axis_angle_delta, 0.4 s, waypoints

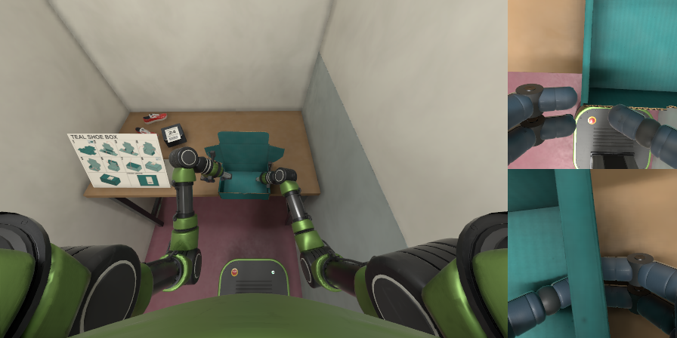R 572 -77 13, 41 -6 -91, -6 -100 4, 4, tips 0 -11 129, 12 10 130, -12 10 131. L 491 163 168, 20 -1 -98, -5 -100 0, 22, tips 0 20 130, 12 -19 131, -12 -19 131. Base. Head 0 57. Camera 102 0 857, 54 0 -84, 0 -100 0

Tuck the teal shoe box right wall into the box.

right position: 6.5 0.1 -0.1; rotation: 0.03 -0.18 0.98 2.4; gripper: 0.0; thumb: 0.0 0.9 -0.6; index: 0.0 -0.6 -0.3; middle: 0.0 -0.8 -0.4
left position: 0.0 0.0 0.0; gripper: 2.2; thumb: 0.0 0.0 0.0; index: 0.0 0.0 0.0; middle: 0.0 0.0 -0.1
base: 0.0 0.0 0.0
